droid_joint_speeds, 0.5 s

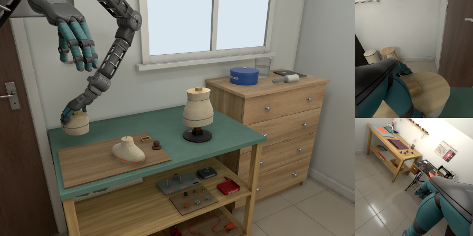R joints 14 26 -12 136 14 -109 40, 456 -232 553, 2 7 -100, 97 -25 0, 96, tips 15 -12 123, 21 106 124, 4 106 125, -13 107 122. L joints 0 62 -94 107 -110 27 116, -112 219 164, -44 11 -89, 24 97 0, 96, tips 15 8 123, 21 -107 123, 4 -111 123, -13 -112 119. Torso joints 688. Base. Camera 896 -635 649, -42 82 -38, 89 45 -1

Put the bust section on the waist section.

[0.00, 0.00, 0.00, 0.00, 0.00, 0.00, 0.00, 0.00, 0.000, 0.000, 0.000, 0.000, 0.000, 0.000, 0.000, 0.000, 0.000, 0.000, 0.000, 0.000, 0.27, 0.43, 0.05, 0.25, 0.25, 0.58, -0.61, 0.09, 0.000, 0.000, 0.000, 0.000, 0.000, 0.000, 0.000, 0.000, 0.000, 0.000, 0.000, 0.000, 0.000, 0.000, 0.000, 0.000]
